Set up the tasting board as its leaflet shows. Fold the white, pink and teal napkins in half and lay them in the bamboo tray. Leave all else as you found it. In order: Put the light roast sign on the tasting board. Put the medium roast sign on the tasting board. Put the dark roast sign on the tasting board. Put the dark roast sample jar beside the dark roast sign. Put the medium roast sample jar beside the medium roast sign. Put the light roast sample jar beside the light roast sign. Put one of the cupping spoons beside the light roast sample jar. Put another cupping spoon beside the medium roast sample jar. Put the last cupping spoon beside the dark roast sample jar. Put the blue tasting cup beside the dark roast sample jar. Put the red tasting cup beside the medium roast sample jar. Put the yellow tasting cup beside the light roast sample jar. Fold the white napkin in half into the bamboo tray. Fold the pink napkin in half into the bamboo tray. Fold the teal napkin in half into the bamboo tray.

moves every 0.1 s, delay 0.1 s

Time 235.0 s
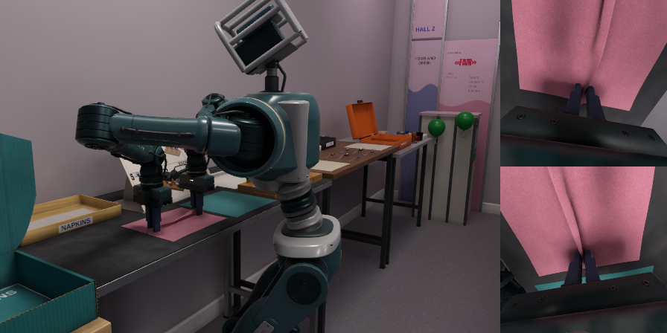C511 R457606588499600500418499557008e469523657 L430606548500600500582500443009e419524479

hold
hold
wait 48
R500499500 L500499500
R500497500 L500497500
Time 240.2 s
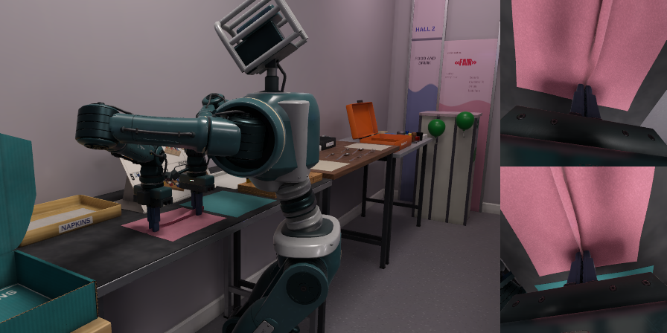C511 R458606588499600500418499557002e469523657 L430606548500600500582500443002e419524479

R500493500 L499493500
R500489500 L500489500
R500486500 L500485500
R500484500 L500483500
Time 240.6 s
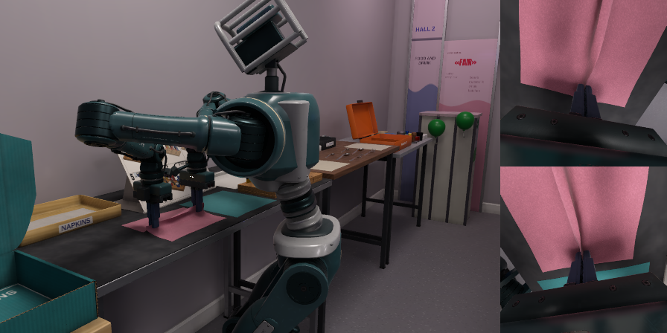C511 R458602588499600500418499557002e470521657 L430602548500600500582500443002e419522479

R500483500 L500482500
R500482500 L500481500
R500482500 L500481500
R499481500 L500480500
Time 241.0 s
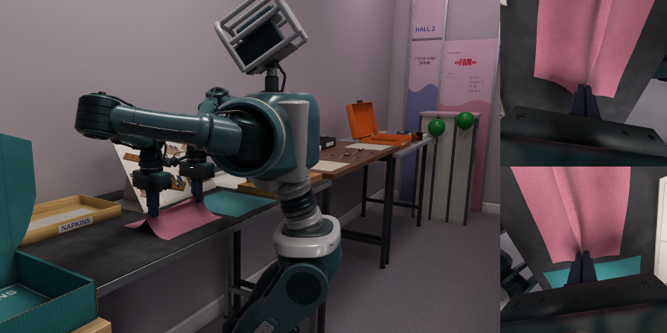C511 R458594588499600500418499557002e472517658 L430594548500600500582500443002e420518477

R500482500 L500481500
R500482500 L500481500
R500482500e505487500 L500481500
R499482499 L500481500
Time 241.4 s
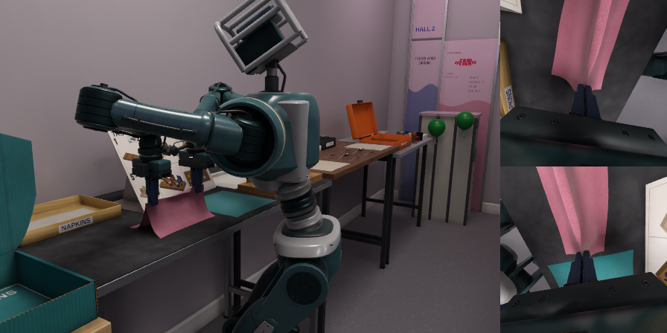C511 R458586588499600500418499557002e474513659 L430585548500600500582500443002e421514476

R499482499 L500480500
R500482500 L500481500
R500482500 L500481500
R500482500 L500481500e504488499
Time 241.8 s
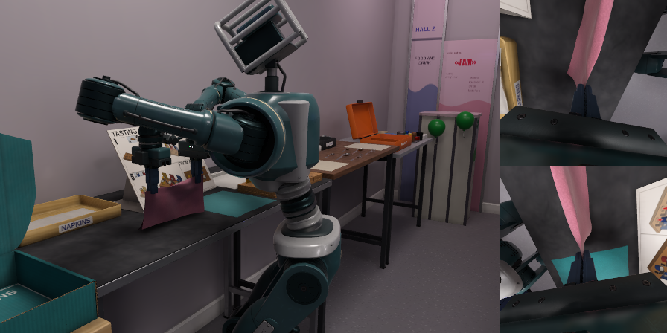C511 R458578588499600500418499557002e476508659 L430577548500600500582500443002e422510475

R500482500 L499481500
R500483500 L500483500
R500485500 L500485500
R500489500 L500488500
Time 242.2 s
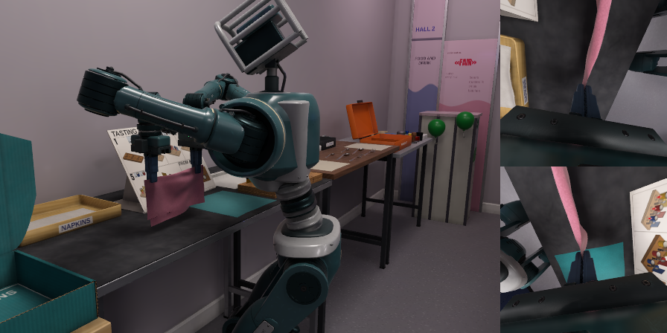C511 R457570588499600500418499557002e478505659 L430569548500600500582500443002e424506474

R499492500 L500491500
R499495500 L500495500
hold
hold
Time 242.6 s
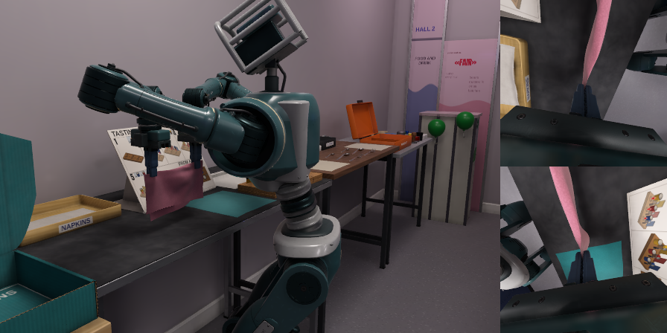C511 R457567588499600500418499557002e479503659 L430565548500600500582500443002e424504473

hold
hold
hold
hold
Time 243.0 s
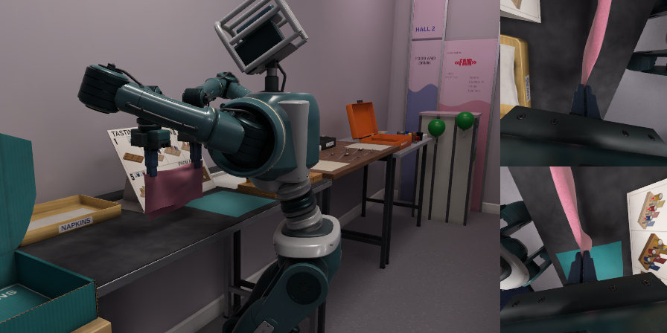C511 R457567588499600500418499557002e479503659 L430565548500600500582500443002e425504474

hold
hold
hold
hold
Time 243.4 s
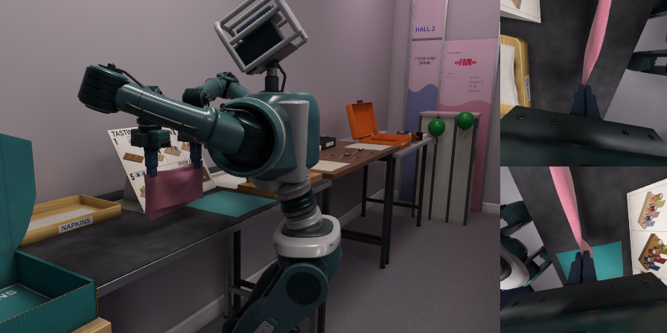C511 R457567588499600500418499557002e479503659 L430566548500600500582500443002e424504474

hold
hold
hold
hold
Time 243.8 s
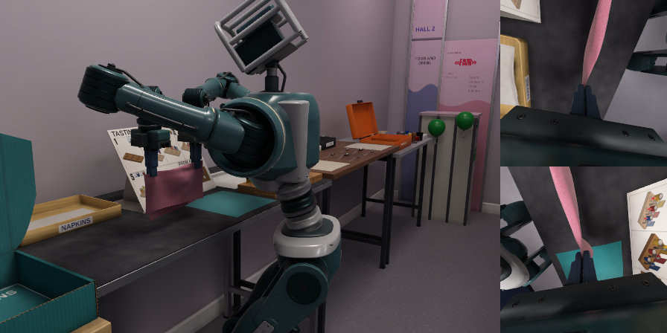C511 R457567588499600500418499557002e479503659 L430566548500600500582500443002e424504474

hold
hold
R499500500 L498500500
R497500500500499500500 L497500499500499501500
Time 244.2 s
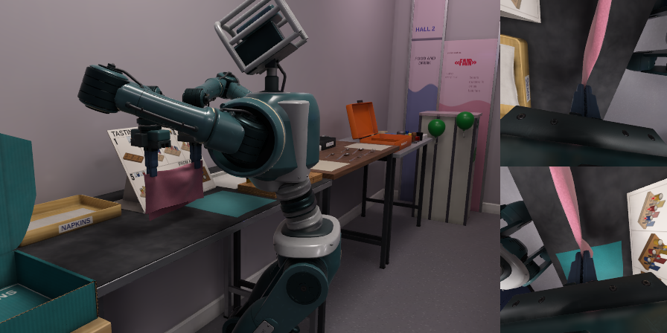C511 R457567588499600500418499557002e479503659 L430566548500600500582500443002e424504474

R495501499 L494501499
R492502498 L492502499
R489502498 L489503498
R486502497 L486503497
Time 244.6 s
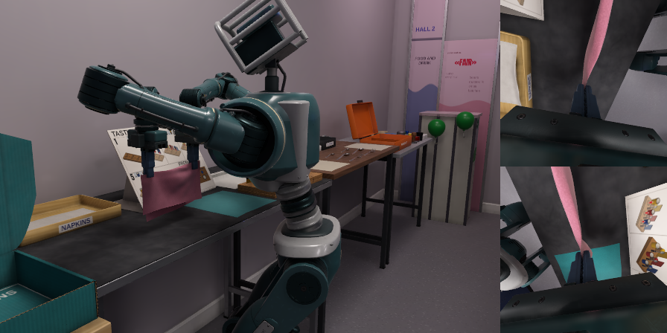C511 R454568587499600500417499556002e478504658 L427566548499600500583500444002e424504473

R484502497 L484503497
R483503497e493499493 L483503497
R483503497 L483503498
R483503497 L483504497
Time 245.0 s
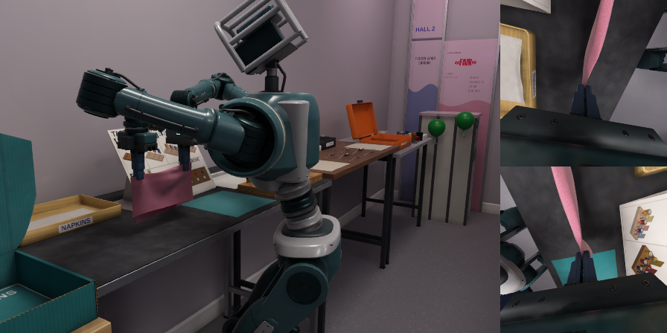C511 R447569586500600500417500556002e475504656 L420567546500600500583500444002e424506472

R484503497 L483504497
R484504496 L483505497
R487506496 L487507496
R491508495 L491510495500501500500
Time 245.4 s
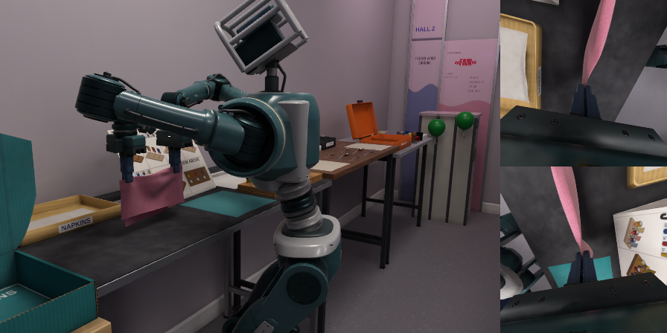C511 R440571585500600500417500556002e471505653 L413570545500600500583500444002e423508471

R496511495 L496512495
R500514494 L500514494
R503515494 L503516494
R506514494 L505517493
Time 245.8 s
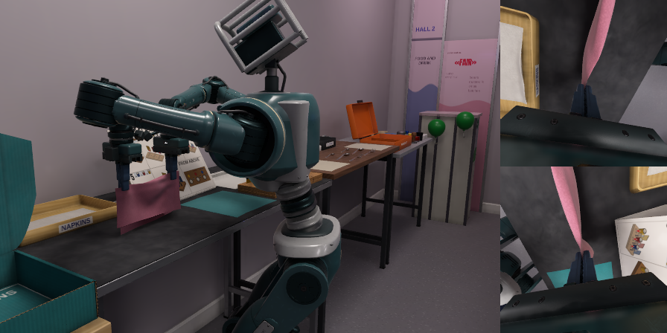C511 R439576582499600500417499556002e468507651 L412575543500600500582500443002e423511469

R508514493 L507515493
R509514493 L509514494
R510513494 L510514494
R510513495 L510514494
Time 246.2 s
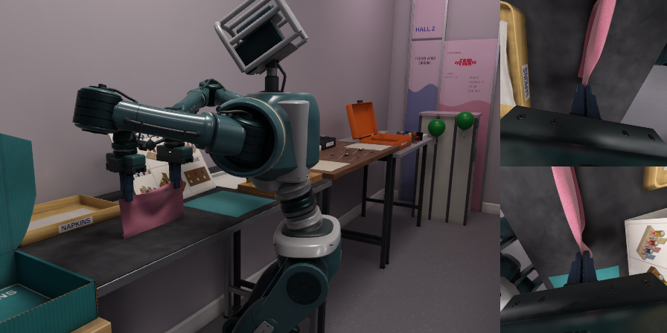C511 R442582579499600500417499556002e466510649 L415582540499600500582500443002e423514467

R510513494 L511514494
R510513494500500499500 L510514494500500499500e501503495
R510513494 L509514494
R510514495e495502494 L510514494
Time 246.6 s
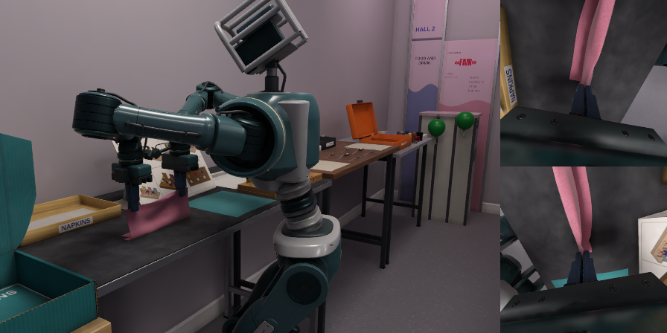C511 R447588577500600500417500556002e463512647 L419588537500600500582500443002e424517464

R510513494e495502494 L510514494
R510512494 L510513494
R511513494 L511514493
R511513494 L511514493
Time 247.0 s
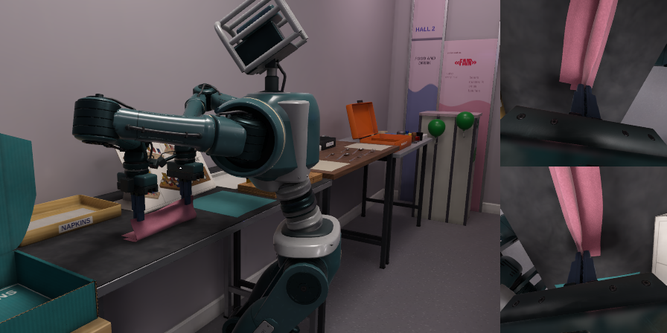C511 R451594574500600500417500556002e461514645 L424595534500600500582500443002e424519462

R511513494 L510514494
R511512494 L510514494
R510511494 L510513494
R509510494 L509511494
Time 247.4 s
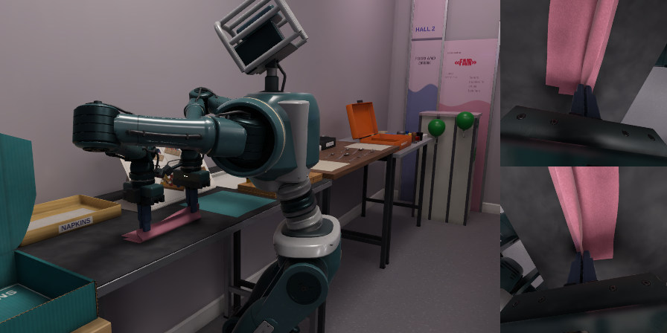C511 R456599571500600500417500556002e458517642 L428601531500600500582500443002e424522460

R508509495 L508510495
R506507497 L506508496
R504504498 L504505498
R502502499 L502505498
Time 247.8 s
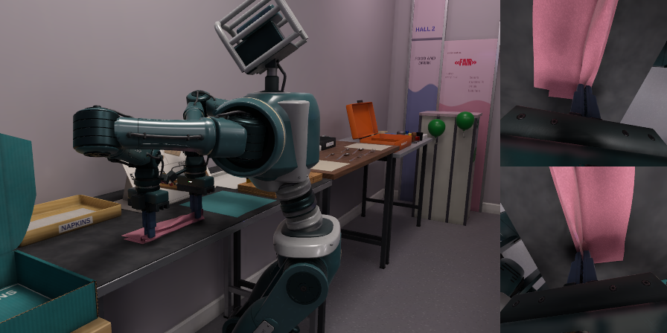C511 R459603569500600500417500556002e456520639 L432604529500600500582500443002e424524459

hold
R500501500
hold
L500500500
hold
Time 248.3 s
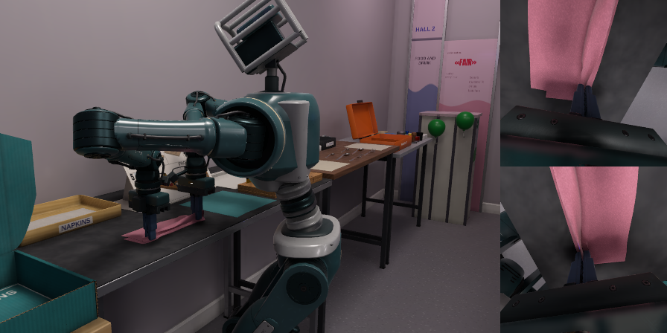C511 R459603569500600500417500556002e456520639 L432605529500600500582500443002e425525459

hold
R501499500 L501499500
R502498499 L501498499
R503497498 L502496498
R504496498 L504495498
R505496497 L506496497
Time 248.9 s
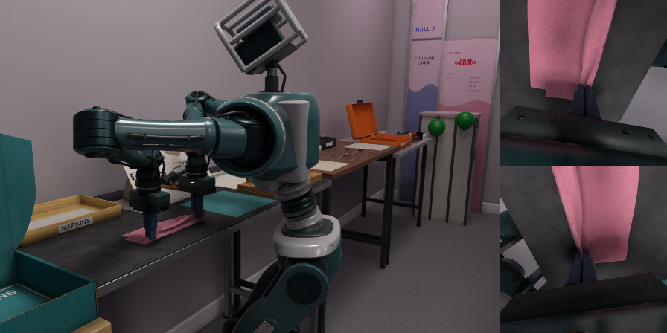C511 R460603568500600500417500556002e456520638 L432604529500600500582500443002e425525458

R507498496 L507497496
R508500495 L508498494e503497496
R508501495 L509500494e502496497
R508502495 L509501495
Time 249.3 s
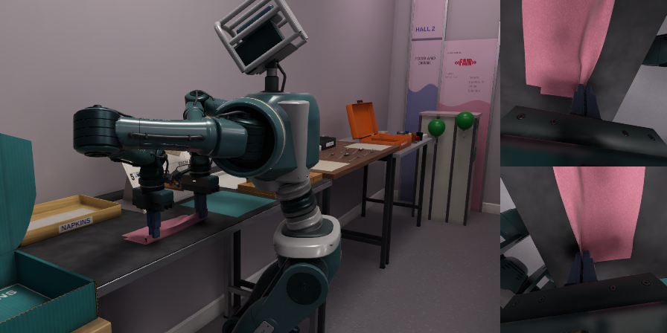C511 R463602567500600500417500556002e455520636 L435603527500600500582500443002e426524457

R508503495 L508503495
R506504497 L506505496
R504504498 L505505497
R502504499
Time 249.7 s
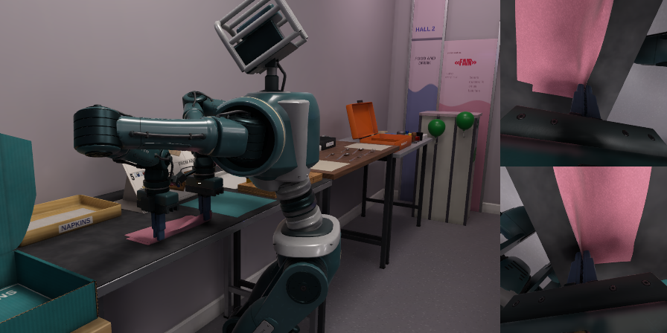C511 R466603565500600500417500556002e453520634 L439604525500600500582500443002e426524455

R501503499 L501502499
hold
L500501500
hold
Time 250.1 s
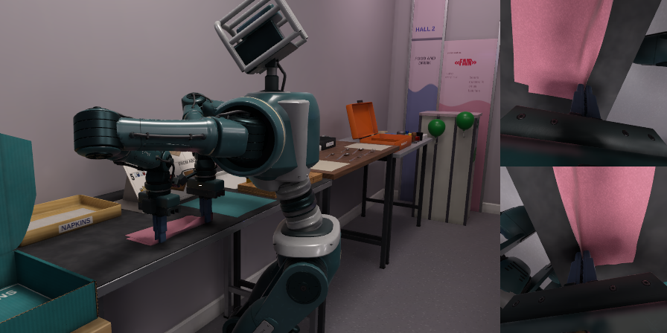C511 R467604564500600500417500556002e453521633 L439605524500600500582500443002e426525455

hold
L499500501500500500507
L498500501500500500511
L497500502
L497499502500500500505
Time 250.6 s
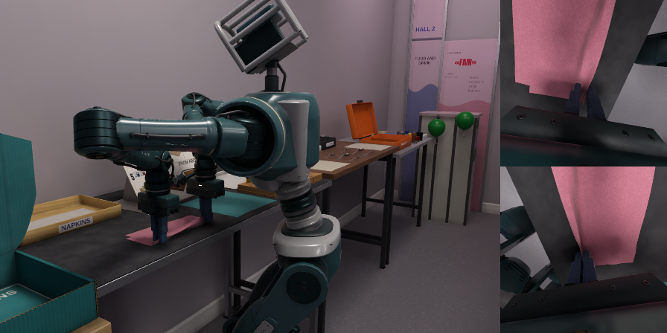C511 R467604564500600500417500556002e453521633 L439605525500600500582500443013e426525455

L498499502
L498500501500500500506
L497500501
L497500502500500500505
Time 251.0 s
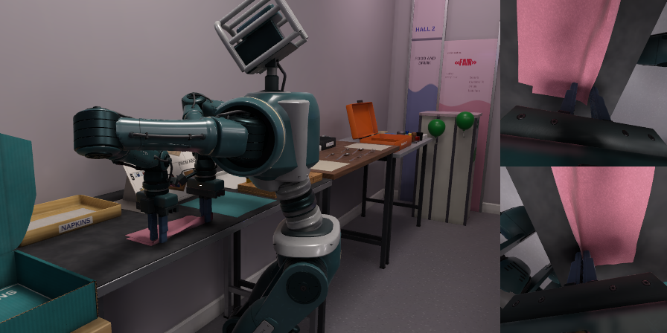C511 R466604564500600500417500556002e453521633 L438605525500600500582500443024e426525456

L497500502
L497500502
hold
hold
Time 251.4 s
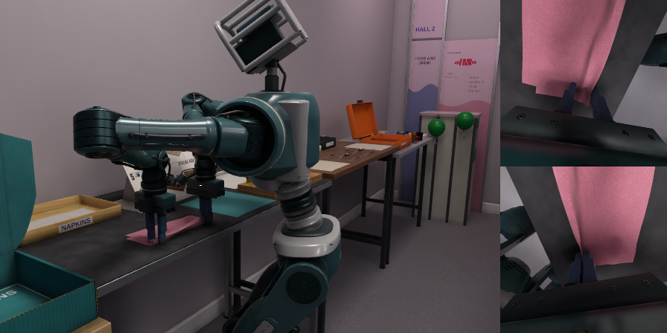C511 R466604564500600500417500556002e453521633 L437605526500600500582500443029e426525457

L501501500
L500503500
L500504500
L500503500
L500503500
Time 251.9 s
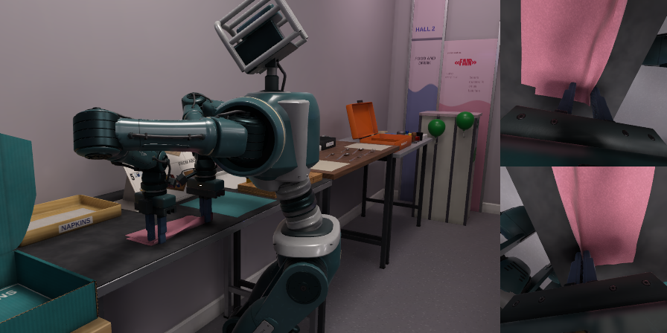C511 R466604564500600500417500556002e453521633 L436606526500600500582500443029e425525457

hold
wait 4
L501502499500500500494
L502502498500500500490
L502502498500500499490
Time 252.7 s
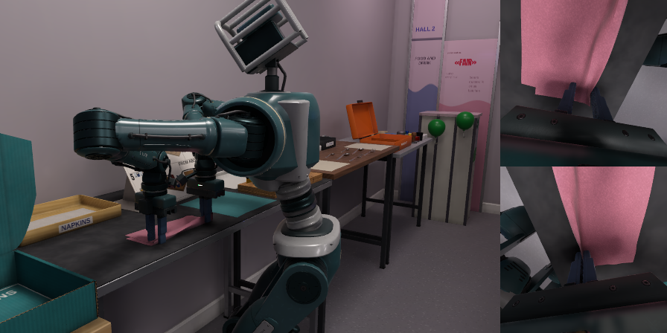C511 R467604564500600500417500556002e453521633 L436606526499600500582501443028e426525457

L503502498500500499496
L503502497
L502502497500500499495
L503502497
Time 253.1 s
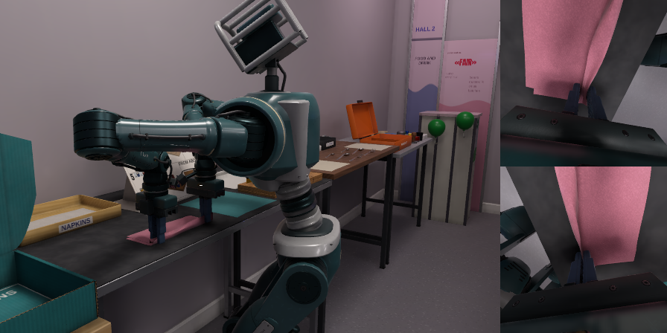C511 R467604564500600500417500556002e453521633 L437606526499600500582501443016e426525456

L503502497499500500497
L503502497
L502502497500500499497
L502502497
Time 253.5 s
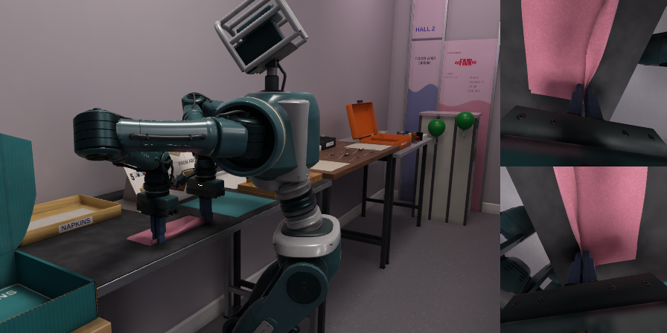C511 R467604564500600500417500556002e453521633 L438606525499600500582501443007e426525455

L502502498
L502502498
L502502497
hold
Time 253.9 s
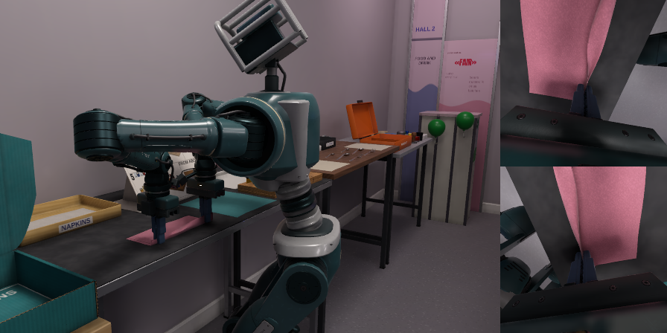C511 R466604564500600500417500556002e453521633 L439606524500600500582501443002e427526455

hold
hold
R500499500500501500500 L501500499499499499500
R499497501 L500498499
R498494501 L499495500
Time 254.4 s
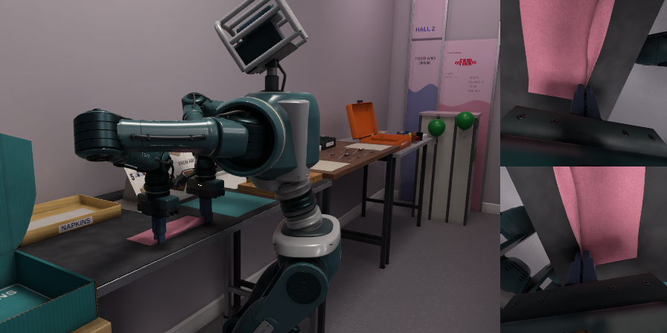C511 R466604564500600500418500557002e453521633 L439606524500600500582500443002e427525454

R498491501 L498490501
R497488502501500500500 L496486502
R496485503 L495484502
R494483503 L494483503
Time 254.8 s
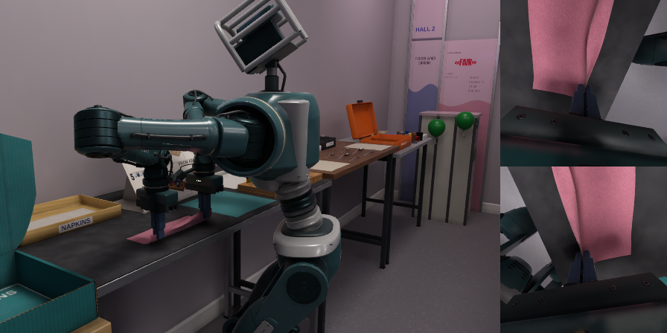C511 R465600565500600500418500557002e454519634 L438602524500600500582500443002e427523454

R493483503e506486506 L492482504500500501500e501487501
R490483504501500501500 L491482504
R490484504 L491483504500500501500
R489483504501500501500 L490483504501500501500
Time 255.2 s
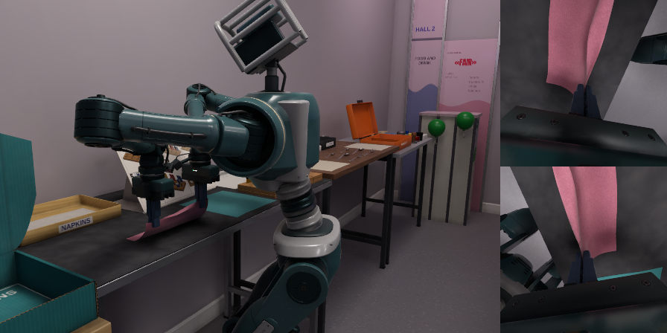C511 R462592567499600501418499557002e456513637 L435594526500600500582500443002e428519454

R489484504501500502500 L489484504501500501500
R490484503 L489484504501500502500
R489483504501500501500 L489483504
R489484504501500501500 L490483504501500501500
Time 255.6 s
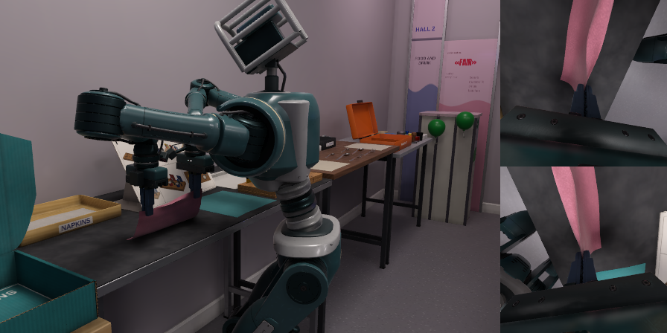C511 R458585568497600502418496557002e459509639 L430587528497600501582503443002e428516454

R489484504501500501500 L490484504501500501500
R489484503501500502500 L489485503501500501500
R488484503501500502500 L488485503501500502500
R488486502501500502500 L487485502
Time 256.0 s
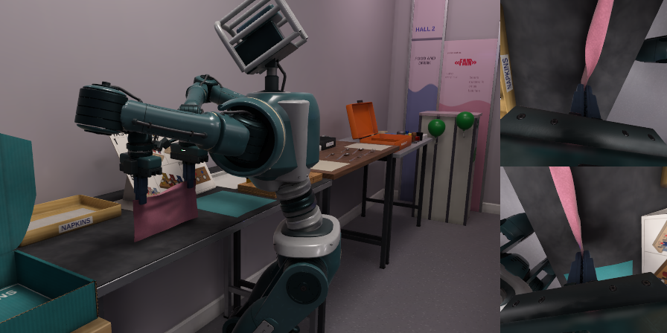C511 R453578570495600503418494557002e461506641 L426579530496600503582505443002e429513454

R486487500501500502500 L487487500501500502500
R484489498502500502500 L485489499501500502500
R483490496502500502500 L484490497501499502500e504495496
R483490496502500503500 L483490496502499503500
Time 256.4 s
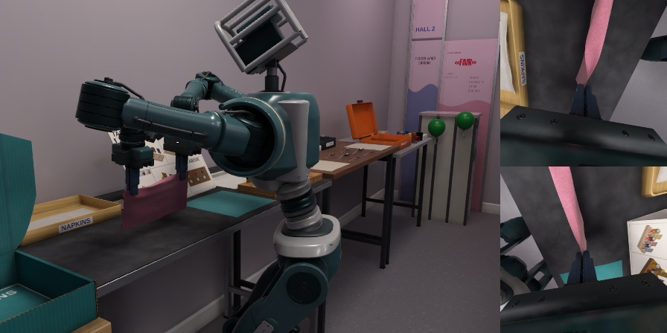C511 R447572570493600505418491557002e462503640 L420573530493600504582508444002e430511453

R483491496501499503500 L483490496502500503500
R483491496501499502500 L483491496501500502500
R484492496501500502500e499493492 L485493496501500502500
R488494497501500502500 L488494497501500502500
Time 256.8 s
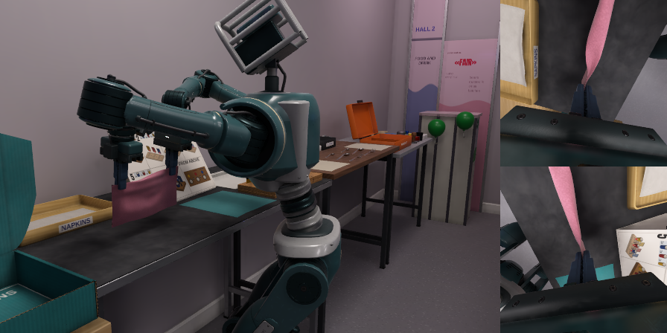C511 R439568569489599508418487556002e461501637 L412569528490599507582512445002e432510451

R491495498501500502500 L491494498501500502500
R494497499 L494496499
R496498499 L496499499
hold
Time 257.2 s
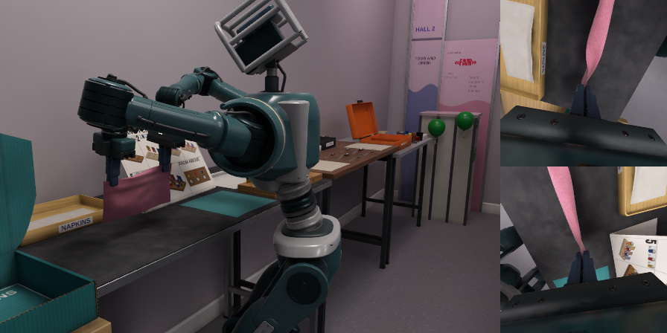C511 R435565568487599509418484556002e461499635 L408567527488599508582515445002e432510450

L500500500
hold
hold
hold
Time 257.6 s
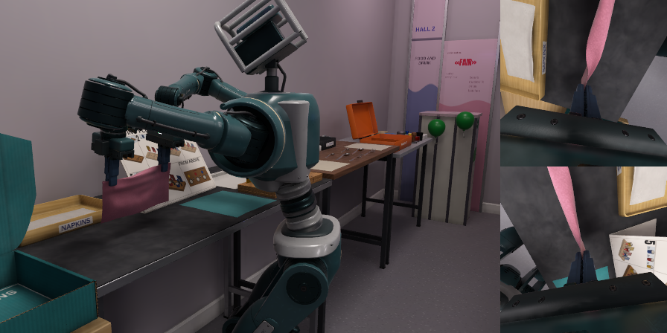C511 R435565568487599509418484556002e461499635 L408567527488599508582515445002e432510450

hold
hold
hold
hold
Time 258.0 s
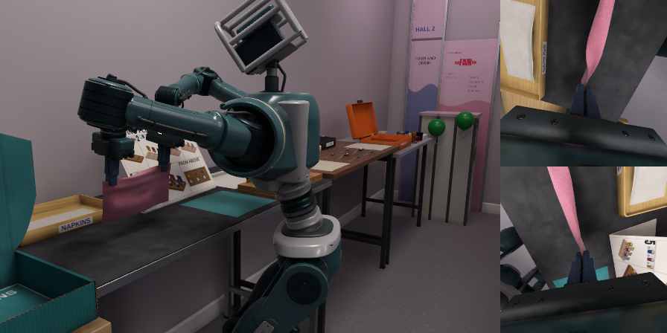C511 R435565568487599509418484556002e461499635 L408567527488599508582515445002e432510450

hold
hold
R498500500501499500500 L498500500501499501500
R496500499501498501500 L495500500
R492501499 L492500499501499502500
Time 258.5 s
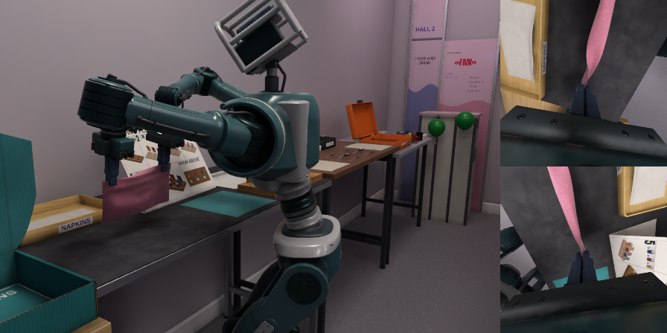C511 R434565568487599509418484555002e460499634 L407567527487599508582515445002e433510450

R488501499501499502500 L488499499502500502500
R483500499502500503500 L483499499502500503500
R480500499502500504500 L480499499502500503500
R477500501502500504500 L478499501502500504500
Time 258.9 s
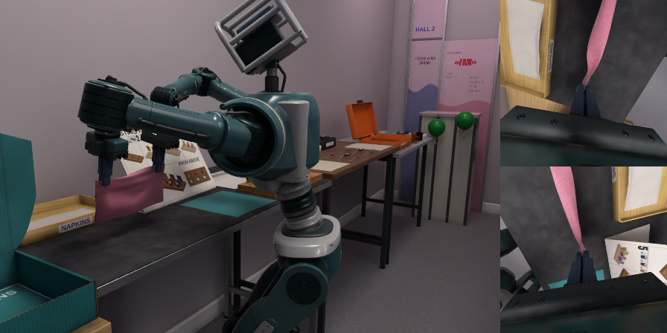C511 R429565567484598511418481554002e459500632 L402567527484598510582519446002e433511449

R476500503502500504500 L476499503503500504500
R476500505503500505500 L476500506503500504500
R476500507503500505500 L477500508503500504500e496498507
R477500510503500505500 L478500510503500505500
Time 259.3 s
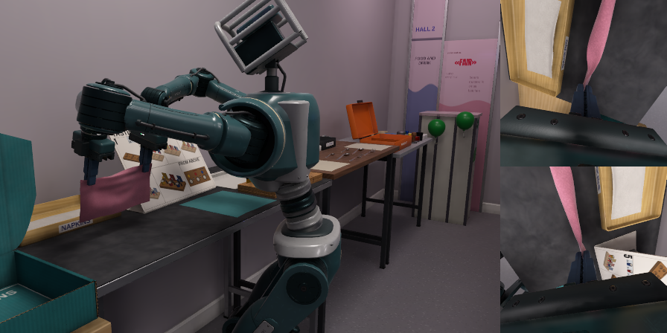C511 R419566569479597514419474553002e458500630 L392566528479597514581525447002e431513450

R478500512503500505500 L478499512503500505500
R478500513503500504500 L478500514503500505500
R478500514502500504500 L477500514503500505500
R478500513502500505500 L478500513503500505500
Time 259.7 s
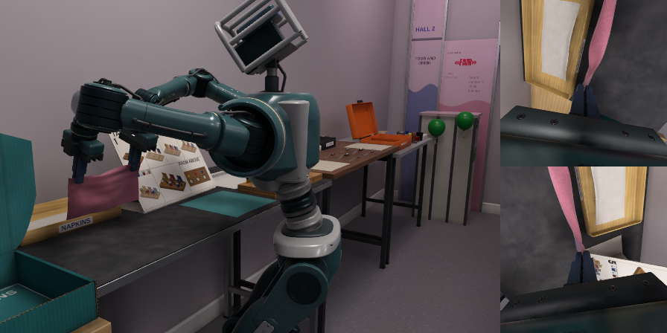C511 R409566574473594519421467552002e457501630 L383566533472594518579533448002e429512455

R478500513503500505500 L478499514503500505500
R478500513503500505500 L478500513503499504500
R478500513503500505500 L478500513503500504500
R478500513503500505500 L478499513503500505500
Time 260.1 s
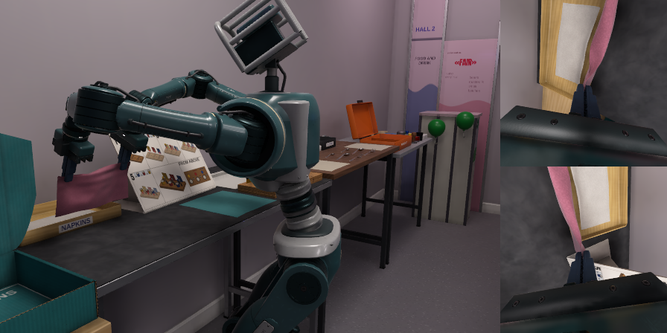C511 R400566580466591522424459550002e457502630 L373566539466592522577540450002e426514461

R478500513503500505500 L479500513503500505500
R479500513503500504500 L479500514503500505500
R479500513503500504500e499500498 L478500513503500505500
R477500512503500505500e499500497 L478500513503500504500
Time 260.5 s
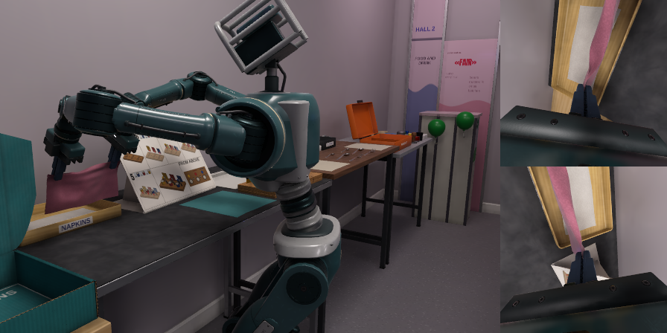C511 R390566586461588527427452548002e456504630 L363566545460588526574548452002e423516466

R477499511502500504500 L477500511503500504500
R477501509502499503500 L477501510502500504500
R476502508502499503500 L476501508502500503500
R476502506501500503500 L475501506
